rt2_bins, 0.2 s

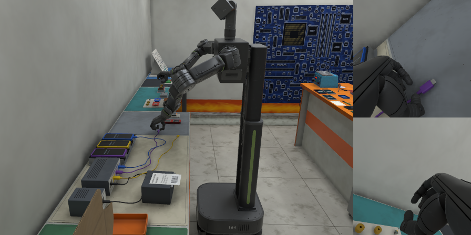R 504 -378 198, 50 -20 -84, 73 -41 54, 7, tips 15 25 91, 15 53 92, 6 37 62, -8 34 55, -18 33 50. L 472 136 12, 0 -8 -100, -100 -1 0, 10, tips 15 -24 90, 15 -55 91, 6 -37 62, -8 -34 55, -18 -33 50. Base. Camera 291 1730 681, 4 -94 -34, -100 -4 -1

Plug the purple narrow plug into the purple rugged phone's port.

0 128 128 128 128 128 128 232 128 128 128 128 128 128 128 128 128 128 128 128 128 128 128 128 128 123 128 128 128 225 128 128 128 128 128 128 128 128 128 128 128 128 128 128 128 128 128 128
